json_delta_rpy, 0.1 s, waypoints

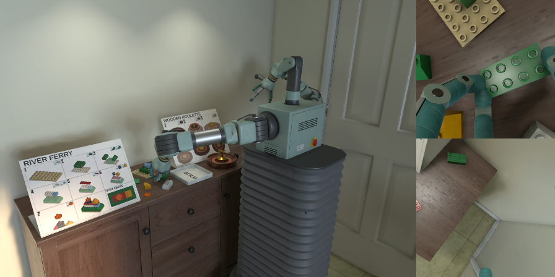R 528 -376 343, 57 10 -82, 18 -98 0, 142, tips 0 -82 147, 71 41 147, -71 41 147. L 521 415 25, 50 4 -86, 9 -100 0, 39, tips 0 67 146, 6 -5 146, -4 -6 147. Base. Camera -763 1183 728, 71 -63 -32, -66 -75 1

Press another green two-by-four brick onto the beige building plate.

{"right": {"position": {"x": -0.3, "y": 0.2, "z": 0.2}, "middle": {"middle_x": 0.1, "middle_y": 0.0, "middle_z": 0.0}}, "left": {"position": {"x": 2.8, "y": 0.0, "z": 23.5}, "rotation": {"roll": 0.0, "pitch": 0.0, "yaw": -0.1}, "grip": 0.33, "thumb": {"thumb_x": 0.0, "thumb_y": -37.5, "thumb_z": -2.7}, "index": {"index_x": -32.0, "index_y": 21.0, "index_z": -32.0}, "middle": {"middle_x": 33.0, "middle_y": 23.0, "middle_z": -34.0}}, "base": {"forward": 0.1, "left": -0.5, "turn_left": 0.0}}
